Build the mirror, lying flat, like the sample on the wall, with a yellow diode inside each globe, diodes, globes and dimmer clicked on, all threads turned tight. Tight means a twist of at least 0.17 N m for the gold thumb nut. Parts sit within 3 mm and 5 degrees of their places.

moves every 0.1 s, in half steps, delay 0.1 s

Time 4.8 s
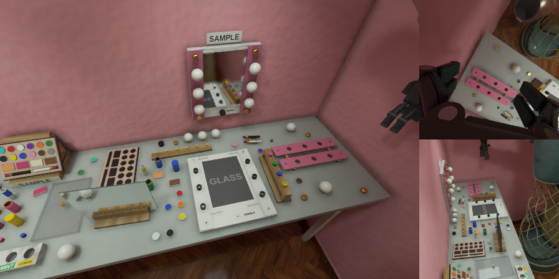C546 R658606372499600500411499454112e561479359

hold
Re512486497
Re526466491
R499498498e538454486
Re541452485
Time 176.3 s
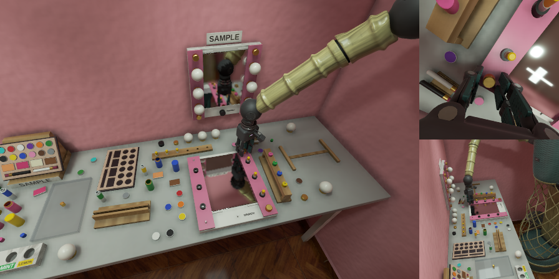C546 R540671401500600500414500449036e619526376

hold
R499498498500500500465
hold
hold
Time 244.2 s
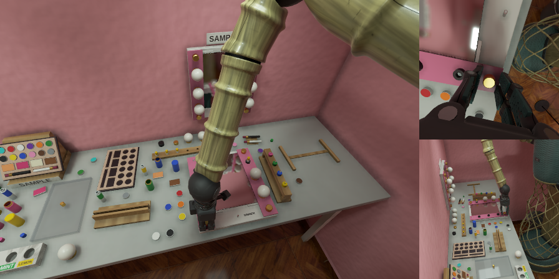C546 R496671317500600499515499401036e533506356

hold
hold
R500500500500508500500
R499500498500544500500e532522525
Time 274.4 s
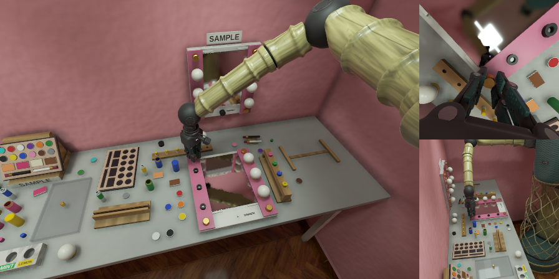C546 R481667389500600500430500429021e578537392

R496514495
R496516495e514536498
R498512499
R504510499
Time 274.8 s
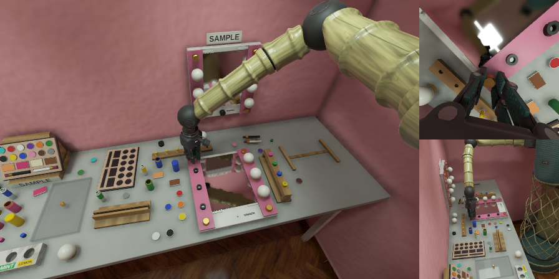C546 R480669388500600500430500429021e578541392

hold
hold
hold
R498500499500542500500
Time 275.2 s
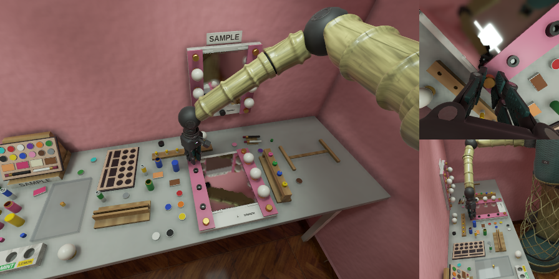C546 R481670388500600500429500429021e579542392

R498500499500584500500
R498500499500598500500e504508499
R498500501500600500500
R498500501500602500500
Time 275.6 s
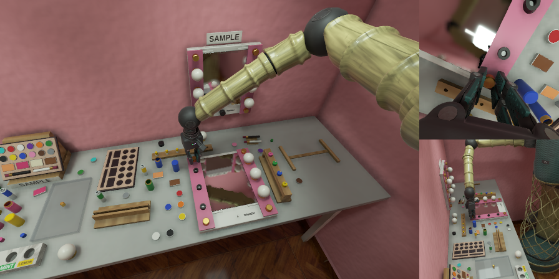C546 R481670388500600500405500470021e579543392

R498500501500602500500e500506500
R498500499500602500500
R498500499500602500500e502510499
R498500501500600500500
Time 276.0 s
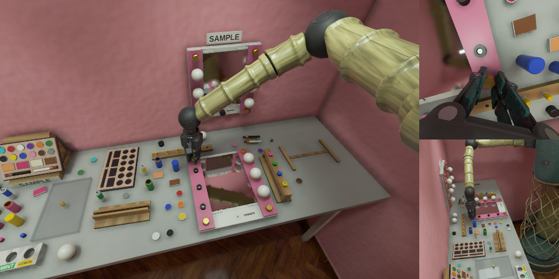C546 R481670388500600500410499544021e580544392

R498500501500600500500
R498500501500602500500e504512499
R498500499500602500500
R498500499498602501500
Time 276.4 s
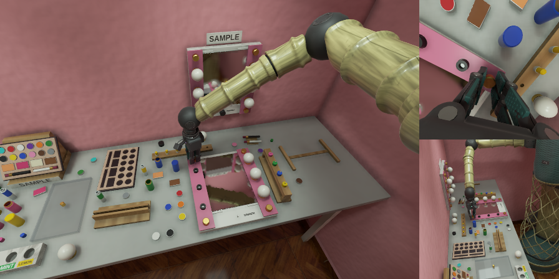C546 R481670388500600501464499593021e581546391

R498500499498602501500
R498500499500600500500e504512499
R498500499500600500500
R498500499500602500500
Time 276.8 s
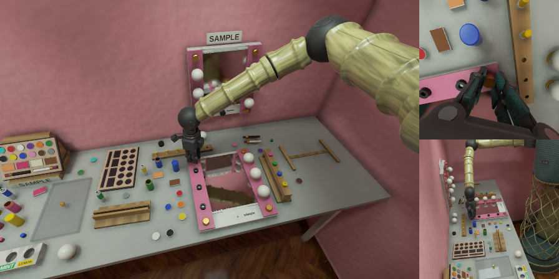C546 R481671388500600501538499593021e582547391

R498500499500604500500
R498500499500606500500e506512498
R498500499500606500500
R498500499500606500500
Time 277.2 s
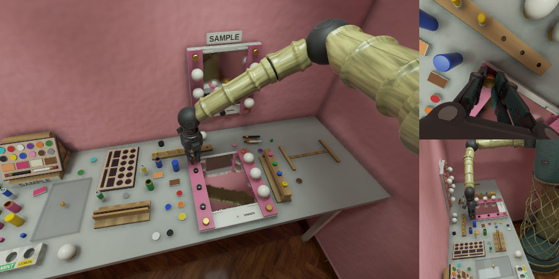C546 R481671388500600500592499540021e583549391

R498500499500606500500
R498500499500606500500e506514498
R498500499500606500500
R498500499500606500500
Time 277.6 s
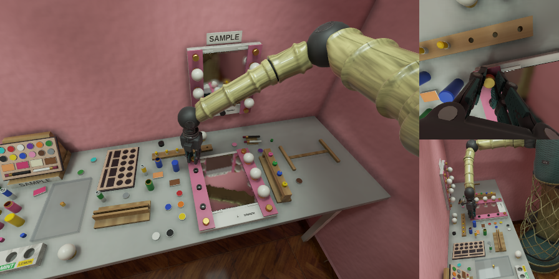C546 R481671388501600500593500463021e584551391

R498500499500608500500
R498498499500594500500
R498498499500554500500
hold
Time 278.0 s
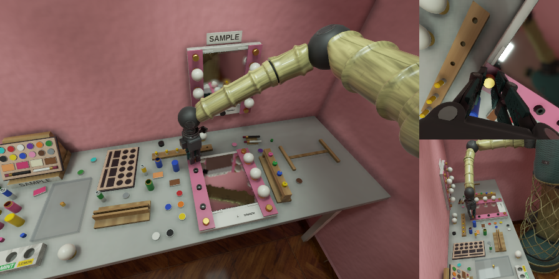C546 R481671388500600500542500409021e585552391

hold
R498498499500500500515
hold
hold
